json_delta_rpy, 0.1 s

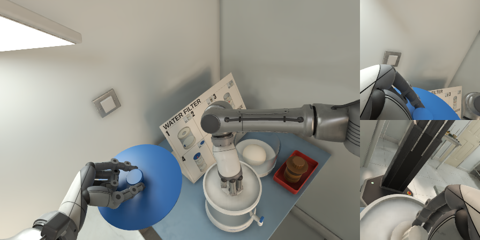R 614 -191 208, 0 0 -100, -88 47 0, 35, tips 14 25 135, 26 75 136, 7 77 136, -11 43 71. L 638 60 492, -7 -81 -59, -100 8 0, 14, tips 15 -30 133, 18 -72 135, 7 -49 68, -11 -46 60. Base. Camera 379 54 889, 61 -28 -74, -55 -83 -14

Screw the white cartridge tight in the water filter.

{"right": {"position": {"x": 0.5, "y": -0.2, "z": 0.3}, "rotation": {"roll": -0.1, "pitch": 0.0, "yaw": -4.5}, "grip": 0.16, "thumb": {"thumb_x": 1.1, "thumb_y": 13.8, "thumb_z": -5.2}, "index": {"index_x": -0.5, "index_y": -7.4, "index_z": -2.1}, "middle": {"middle_x": -0.4, "middle_y": -7.1, "middle_z": -2.6}, "ring": {"ring_x": 0.0, "ring_y": 0.1, "ring_z": -1.9}}, "left": {"grip": 0.01}}
